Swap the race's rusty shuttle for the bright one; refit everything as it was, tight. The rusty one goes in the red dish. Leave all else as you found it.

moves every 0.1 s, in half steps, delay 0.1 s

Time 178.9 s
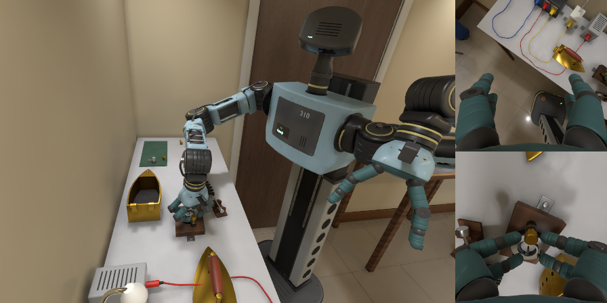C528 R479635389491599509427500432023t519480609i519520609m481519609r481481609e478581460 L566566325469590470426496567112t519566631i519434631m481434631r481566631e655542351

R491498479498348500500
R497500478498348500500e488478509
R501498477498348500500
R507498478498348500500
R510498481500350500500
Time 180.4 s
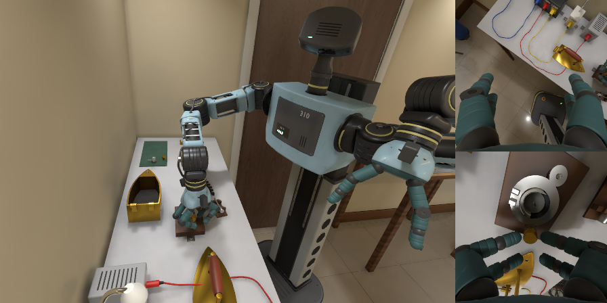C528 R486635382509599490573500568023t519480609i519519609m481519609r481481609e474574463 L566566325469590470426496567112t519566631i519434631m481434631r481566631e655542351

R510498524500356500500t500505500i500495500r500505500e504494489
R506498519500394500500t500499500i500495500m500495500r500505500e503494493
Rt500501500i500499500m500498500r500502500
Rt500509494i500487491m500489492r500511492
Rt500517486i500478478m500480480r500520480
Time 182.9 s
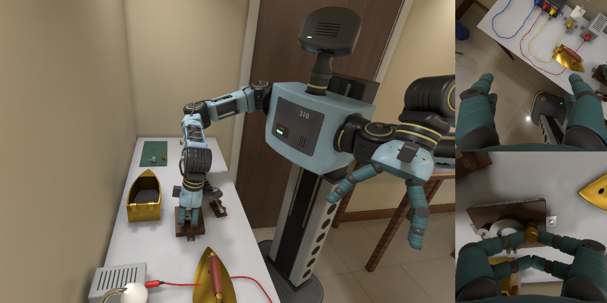C528 R477635385488599500502500400011t519487608i519514609m481505604r481495605e475577462 L566566325469590470426497567112t519566631i519434631m481434631r481566631e655542351

R516498525500654500500t500510494m500494496e512522489
R521498522500654500500
R524498517500654500500
R527500512500654500500
R528498506502654500500
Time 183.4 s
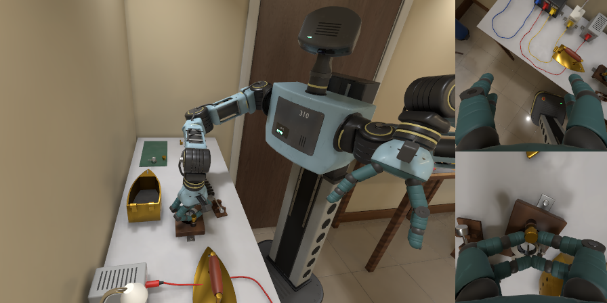C528 R480635390494599511414500449011t519487609i519514609m481505605r481495605e477581461 L566566325469590470426497567112t519566631i519434631m481434631r481566631e655542351

R529498501502654500500e515526494
R528500496502654500500e515526494
R526500490502654500500t500509494i500485488m500495496r500506496e514526497
R523498484500654500500t500505497i500492495m500497498r500503498
R518500481502654500500t500500501i500499500m500499500r500500499
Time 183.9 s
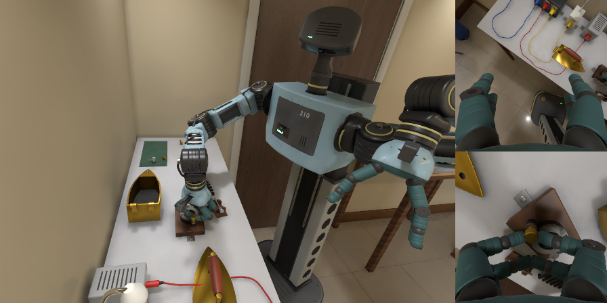C528 R485635390507599511413501549011t519487609i519514609m481505605r481494605e480587460 L566566325469590470426496567112t519566631i519434631m481434631r481566631e655542351

R511500487502604500500t500498500i500502500m500502500r500498500
R501500498500516500500t500496500i500503500m500504500r500496500
R492500510500430500500t500493499i500506499m500510501r500491501
R485498516499376502500m500510503r500490502
R481498517500356502500t500498500m500509503r500492503e485464495
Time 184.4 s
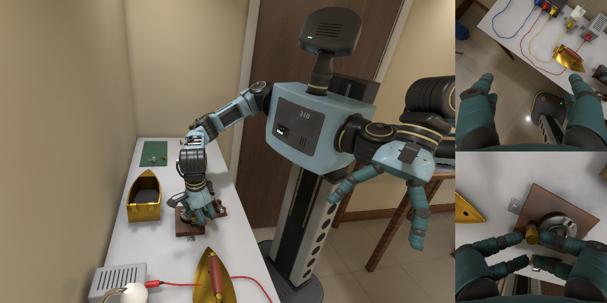C528 R487635388510599508431501572023t519481609i519520610m481512606r481488606e482590460 L566566325469590470426496567112t519566631i519434631m481434631r481566631e655542351

R478498513500350500500i500499499r500495502e483462496
R475498508500348500500i500498500
R474500502500348500500m500502501r500498501
R476498495500348500500
R478498493500348500500
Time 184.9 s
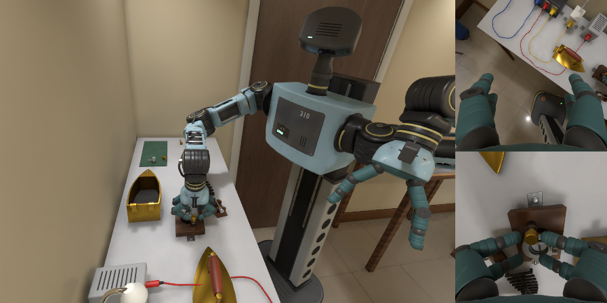C528 R482635390497599512403500478024t519480609i519520609m481519608r481481609e479584460 L566566325469590470426496567112t519566631i519434631m481434631r481566631e655542351

R481498488500348500500e488472503
R484498485498348500500e487472505
R489500480498348500500e487472507
R493500479498350500500
R499498478500350502500
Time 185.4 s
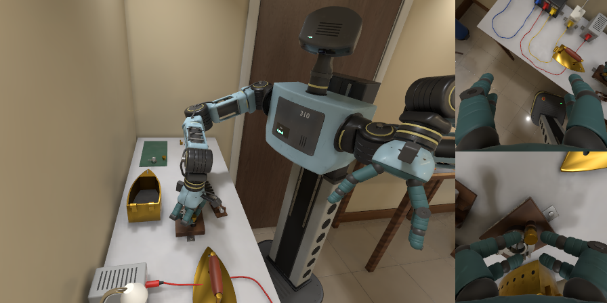C528 R478635387488599503471500404023t519480609i519519609m481519609r481481609e476579461 L566566325469590470426496567112t519566631i519434631m481434631r481566631e655542351

R505498478500348502500
R510498479500348502500
R514498480498348500500
R517498486498348500500e492486510
R520498489498348500500e493486506
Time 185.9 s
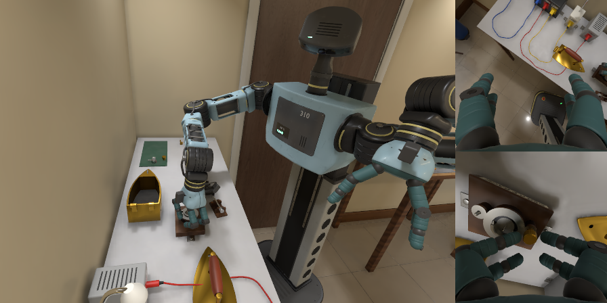C528 R479635382490599491568500426023t519480609i519519609m481519609r481481609e475576462 L566566325469590470426496567112t519566631i519434631m481434631r481566631e655542351

R523498493498348500500e495486503
R524500498500348500500
R525500502500348500500
R525498509500348500500
R522498513498348500500
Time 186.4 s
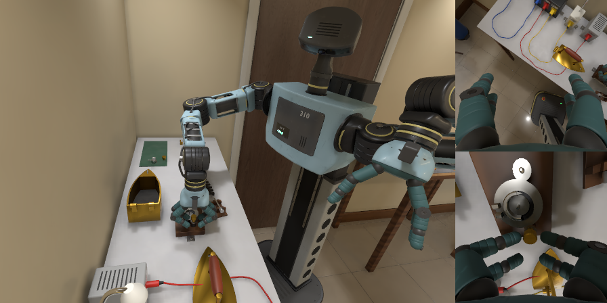C528 R484636380503599488598500522023t519480609i519519609m481519609r481481609e474574463 L566566325469590470426496567112t519566631i519434631m481434631r481566631e655542351

R519498518498348500500
R515498521498348500500t500505500i500495500m500495500r500505500e502494491
R514498523498348500500e502488489
R509498521500374500500t500505500i500495500m500495500r500505500
R506500515500418500500t500505500m500495500r500505500
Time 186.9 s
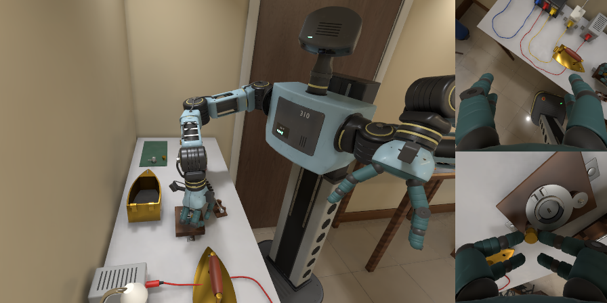C528 R488635384512599496530500595016t519484609i519516609m481516609r481485609e474573462 L566566325469590470426496567112t519566631i519434631m481434631r481566631e655542351

Rt500500499i500499499m500497500r500502500
Rt500508494i500486490m500489492r500511492
Rt500515487i500477478m500481481r500519481
Rt500517483i500475472m500479476r500521476
R500498500500508500500t500515487i500477477m500487488r500513488
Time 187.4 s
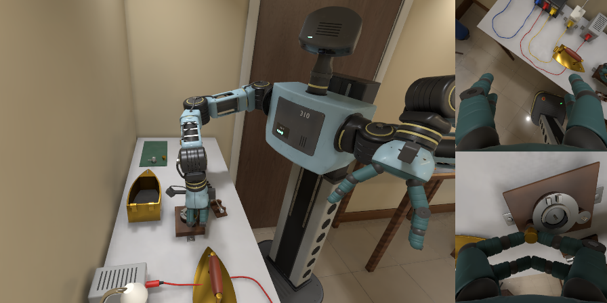C528 R488636385513599499505500600011t519487608i519514608m481505602r481495602e474572461 L566566325469590470426496567112t519566631i519434631m481434631r481566631e655542351

R497496495500546500500t500515488i500477479m500488491r500513491
R495496487500592500500t500515489i500478480m500488492r500512492
R490496482500628500500i500478481m500489492
R486498483500646500500t500514490r500511491e496502511
R482498486500650500500t500513491i500480483m500490492r500510491e497502507
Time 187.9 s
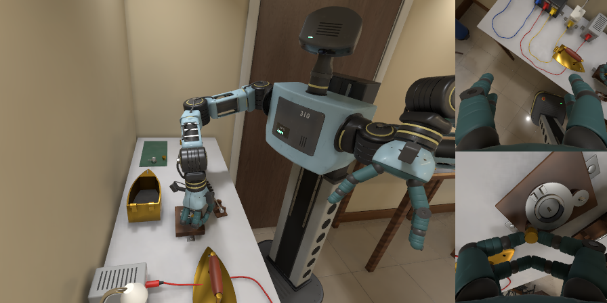C528 R487636382512599494550500587010t519487608i519514609m481505604r481495604e474573462 L566566325469590470426496567112t519566631i519434631m481434631r481566631e655542351

R479498489500652500500t500512491i500481484m500491493r500509492e497500507
R476498493500654500500t500512491i500482485m500492493r500508493e499502504
R475498500498654500500t500512492i500482486m500492494r500508494e500504500
R477498505498654500500t500511492e500504502
R478498509500654500500i500483486m500493494r500507494
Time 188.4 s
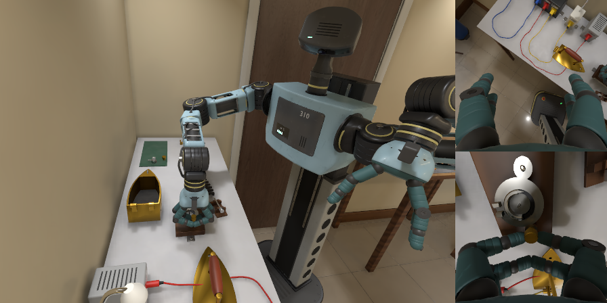C528 R483636380500599487600500501011t519487608i519514609m481505604r481495604e474573463 L566566325469590470426496567112t519566631i519434631m481434631r481566631e655542351

R479498515500654500500t500511493i500483487m500493495
R482498519500654500500
R487498524500654500500r500507494
R491498525500654500500m500494495r500506495e508514490
R496498528500654500500t500510493i500484488e508512490
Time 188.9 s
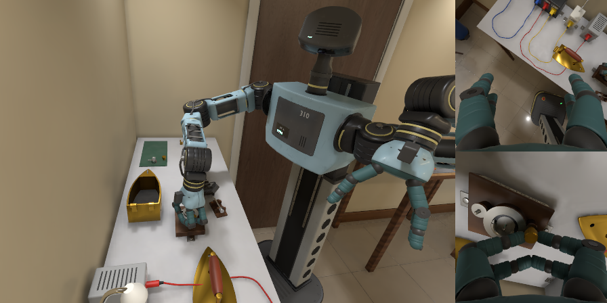C528 R478635383489599493551500414011t519487609i519514609m481505605r481495605e474575462 L566566325469590470426496567112t519566631i519434631m481434631r481566631e655542351

R502498528500654500500e508512490
R508498527500654500500
R512498526500652502500
R518498523502652500500
R521500520502652500500
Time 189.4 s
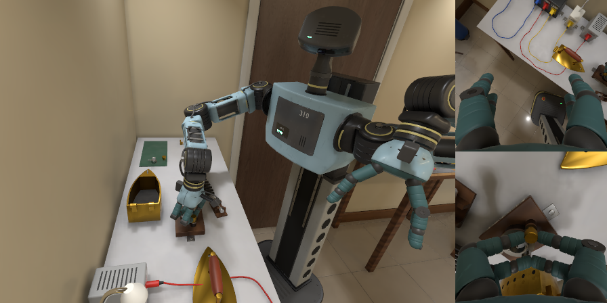C528 R478635388489599506451500413011t519487609i519514609m481505605r481495605e476578461 L566566325469590470426497567112t519566631i519434631m481434631r481566631e655542351

R524500515502654500500e514524489
R527498510500654500500e511522495
R528498504500654500500
R529498499502654500500
R527498494502654500500
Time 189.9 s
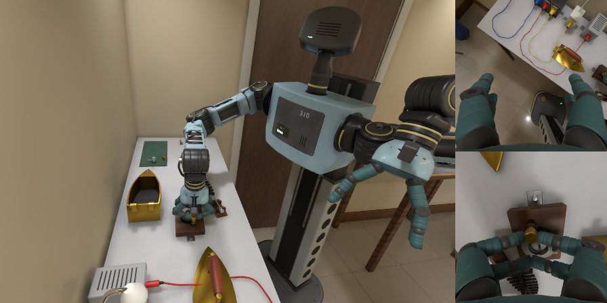C528 R483636391500599512400500499011t519486609i519514609m481505605r481495605e478583460 L566566325469590470426497567112t519566631i519434631m481434631r481566631e655542351

R524498488502654500500t500508496i500488492m500496497r500504497
R521498483500654500500t500503499i500496498m500499499r500502499e515528501
R517500484500638500500t500499500i500501500m500501500r500499500
R506500492500560500500t500497499i500503499m500503500r500497500
R497500505500470500500t500495499i500504499m500504500r500495500
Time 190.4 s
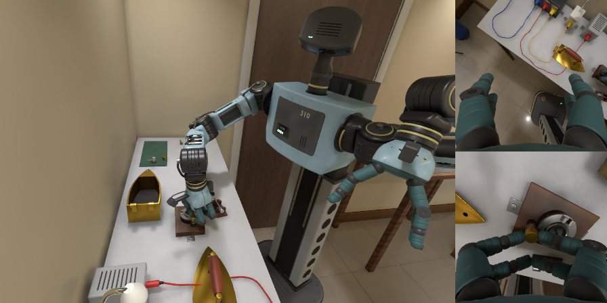C528 R487635388511599507446500584015t519485609i519516610m481507605r481493605e481590460 L567566325469590470426496567112t519566631i519434631m481434631r481566631e655542351

R489500513500398500500t500493500i500505499m500510502r500490502
R483500516500364500500t500497500i500505499m500510503r500490503
R479498515500352500500i500501500m500508503r500492503e485466495
R476498512500348500500t500501500i500499500e483464498
R475498506500348500500e484464500
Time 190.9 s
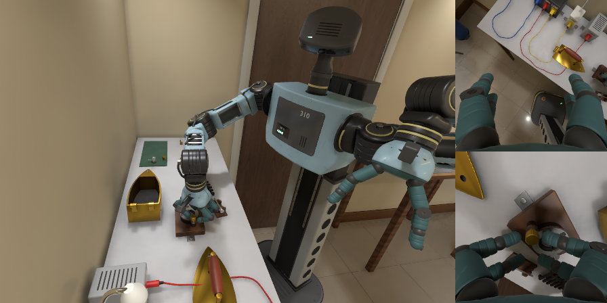C528 R484636390504599512405500530025t519480609i519521609m481518608r481482608e480587460 L566566325469590470426496567112t519566631i519434631m481434631r481566631e655542351

R475498500500348500500
R478498493500348500500m500501501
R481498488500348500500
R484498485500348500500
R486498483499350502500e488474503
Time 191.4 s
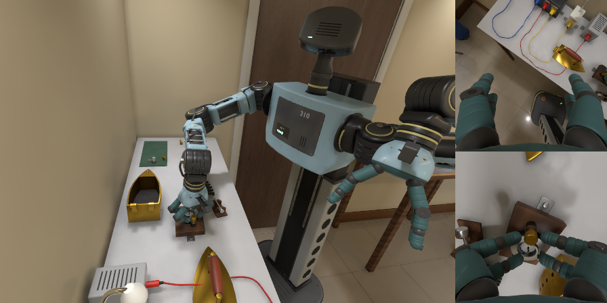C528 R479636389492599509427500432023t519480609i519520609m481519609r481481609e477581460 L566566325469590470426496567112t519566631i519434631m481434631r481566631e655542351

R492500481498348500500e487474507
R495498479498348500500
R501498479500348500500
R505498478499348502500
R510500481499350502500
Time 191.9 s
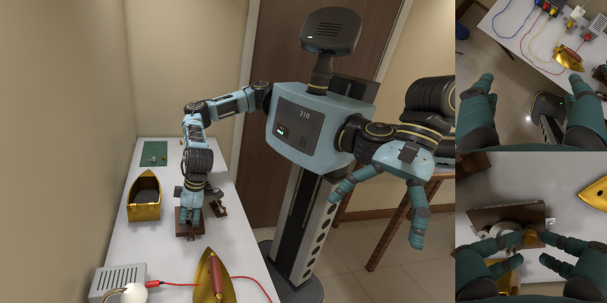C528 R478635384488599497522500402023t519480609i519520609m481519609r481481609e475576462 L566566325469590470426496567112t519566631i519434631m481434631r481566631e655542351

R516500482498348500500
R519498485500348500500e495484503
R522498491500348500500
R524498496500348500500
R525498500498350500500
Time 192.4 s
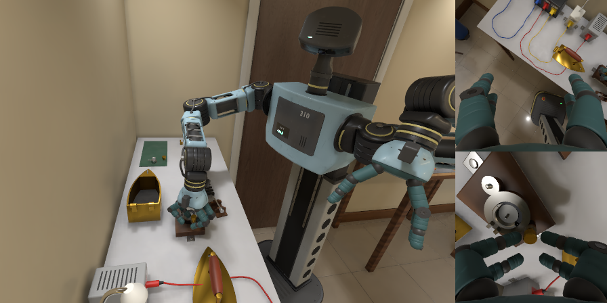C528 R481636380496599488595500470023t519480609i519520609m481519609r481481609e474574463 L566566325469590470426496567112t519566631i519434631m481434631r481566631e655542351

R524498505498348500500
R523498511498348500500t500505500i500495500m500495500r500505500
R522498515498348500500e501492494
R519498518498356500500t500505500i500495500m500495500e500490492
R514498515500396500500t500499500i500495500m500495500r500505500
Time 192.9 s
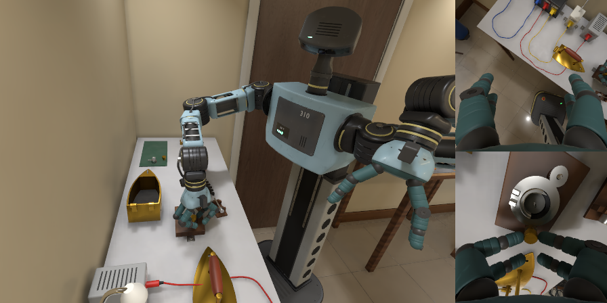C528 R486635381509599490574500568016t519484609i519516609m481515609r481485609e474573463 L566566325469590470426496567112t519566631i519434631m481434631r481566631e655542351

R509500510500440500500t500499500i500500499m500495500
Ri500501500m500495500r500505501
Rm500495500r500505501
Rm500495500r500505500
Rm500495500r500505500
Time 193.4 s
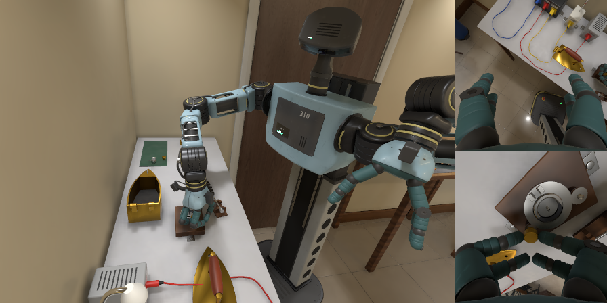C528 R488636383512599494545500589017t519483609i519516610m481508609r481491609e474572462 L566566325469590470426496567112t519566631i519434631m481434631r481566631e655542351

Rt500509494i500487491m500490491r500511491
Rt500516486i500477478m500481478r500519478
Rt500519480i500473468m500477467r500523467
Rt500518483i500475470m500478471r500522471
Rt500518484i500475471m500478473r500522472
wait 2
R493496497500548500500
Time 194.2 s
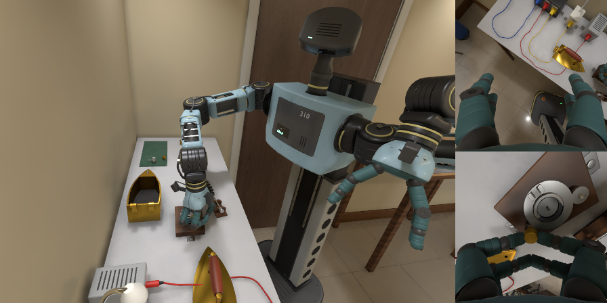C528 R488636383512599494545500589010t519487607i519513608m481504606r481496606e474572462 L566566325469590470426496567112t519566631i519434631m481434631r481566631e655542351

R488496491500598500500
R481496488500638500500
R477496491500654500500
R474496496500660500500e499500504
R473496500500660500500e500498500
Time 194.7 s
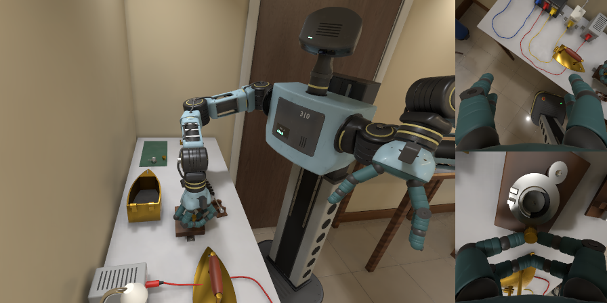C528 R485636380507599489588499548010t519487607i519513608m481504606r481496606e474574463 L566566325469590470426496567112t519566631i519434631m481434631r481566631e655542351

R475496508500662500500
R477496514500662500500
R480496519500662500500
R483496523500662502500
R490496527500660502500e506508490
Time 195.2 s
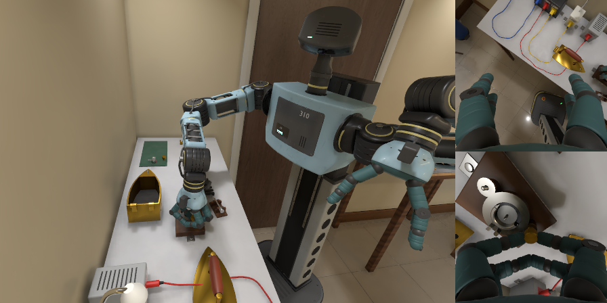C528 R479636381494599489582499443010t519487607i519513608m481504606r481496606e474574463 L566566325469590470426496567112t519566631i519434631m481434631r481566631e655542351

R494496528500660500500e507510488
R501496529500652500500e507510488
R506496527500642500500
R509496522500620500500
R510496518502596500500
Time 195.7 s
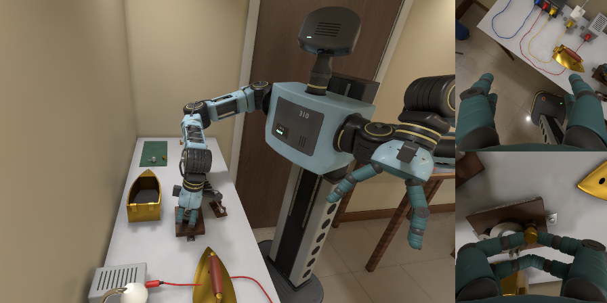C528 R477636386488599501491499400010t519487607i519513608m481504606r481496606e475577462 L566566325469590470426497567112t519566631i519434631m481434631r481566631e655542351

R511496514502576500500
R511496510502566500500
R512496507500560500500
R512496507500558500500
R512496507500558500500
